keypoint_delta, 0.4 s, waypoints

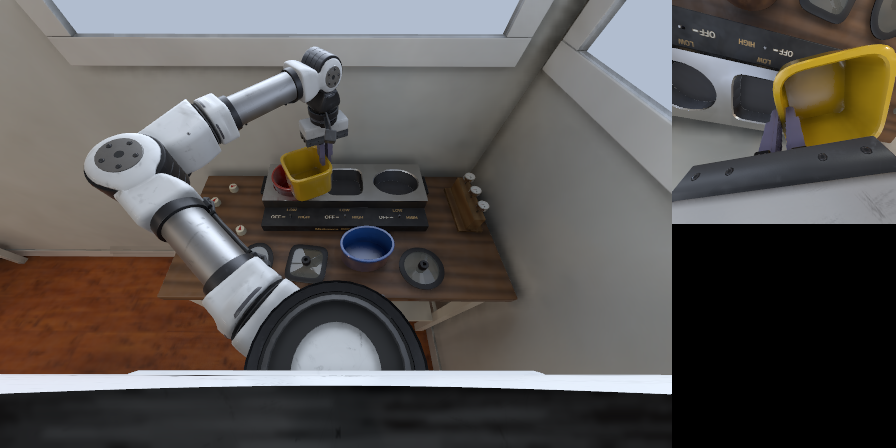R -30 436 497, -1 100 0, -91 -1 -42, 7. Base. Head 0 57. Camera 1456, 0 84 54, 100 0 0

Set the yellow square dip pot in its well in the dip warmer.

R592511540494501491504500507
